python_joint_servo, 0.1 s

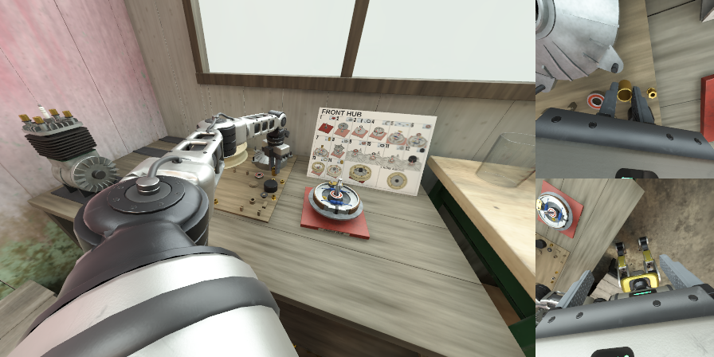R joints 163 -9 -133 53 -7 108 -135, 341 25 488, 0 0 -100, 0 -100 0, 110. L joints 78 66 -83 42 89 -84 -13, 440 624 49, 0 1 -100, 20 -98 -1, 23. Torso joints 358. Base. Head 60 35. Camera 85 76 450, 42 71 -57, 86 -51 0
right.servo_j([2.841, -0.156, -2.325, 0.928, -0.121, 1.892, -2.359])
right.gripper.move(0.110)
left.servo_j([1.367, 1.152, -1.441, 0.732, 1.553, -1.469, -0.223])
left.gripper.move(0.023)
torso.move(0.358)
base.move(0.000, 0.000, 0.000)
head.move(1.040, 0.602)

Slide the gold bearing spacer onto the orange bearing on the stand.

right.servo_j([2.841, -0.155, -2.325, 0.929, -0.121, 1.892, -2.359])
left.servo_j([1.413, 1.187, -1.430, 0.852, 1.524, -1.527, -0.145])
left.gripper.move(0.000)
head.move(1.038, 0.601)
